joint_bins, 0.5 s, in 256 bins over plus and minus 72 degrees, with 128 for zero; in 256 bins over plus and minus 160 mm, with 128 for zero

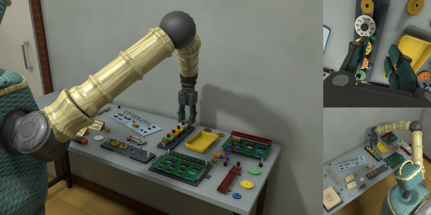R joints 136 35 18 94 -46 -55 27, 787 -390 95, 0 1 -100, -12 -99 -1, 44. Torso joints 546. Base. Camera -483 -908 715, 82 43 -38, 46 -89 0

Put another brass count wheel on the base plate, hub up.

113 128 134 98 132 118 111 101 128 128 128 128
